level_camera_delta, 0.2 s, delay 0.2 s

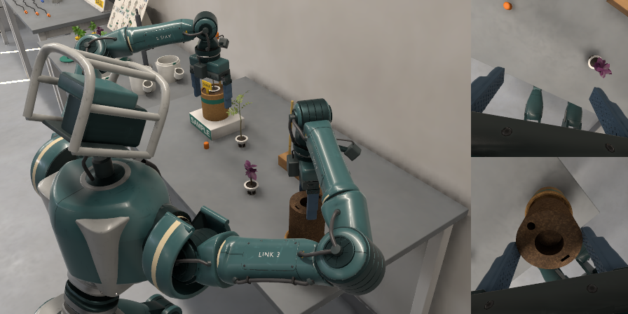R 120 655 776, 0 100 0, 5 0 -100, 79. L -99 611 1191, 0 100 0, 74 0 -67, 110. Base. Camera 1675, -3 57 82, 100 5 0

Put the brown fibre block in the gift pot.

R497507500500505501490 L500500500 B500500500
